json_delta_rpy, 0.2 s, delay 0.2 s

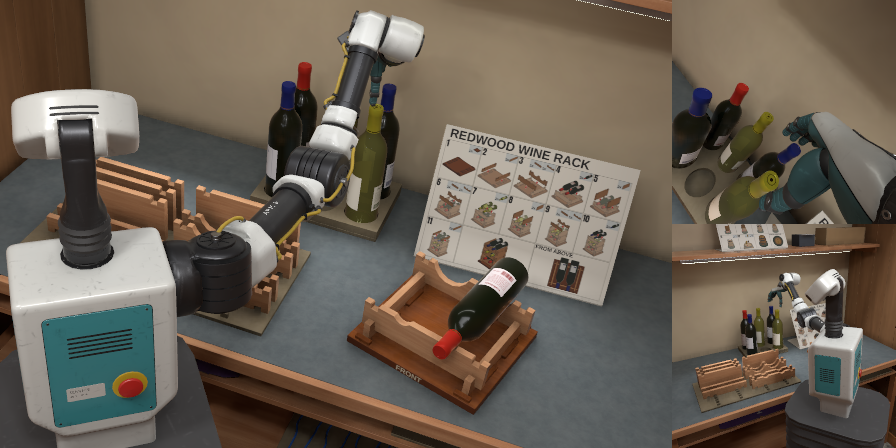R 570 -642 365, 19 -2 -98, 95 -25 19, 88, tips 15 -5 124, 21 98 125, 4 98 126, -12 98 122, -28 99 105. Base. Camera -942 59 1262, 73 -32 -61, -33 -94 10

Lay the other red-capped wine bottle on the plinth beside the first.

{"arm": {"position": {"x": -0.2, "y": 0.3, "z": 0.3}}, "base": {"forward": 34.1, "left": 17.6, "turn_left": -0.1}}
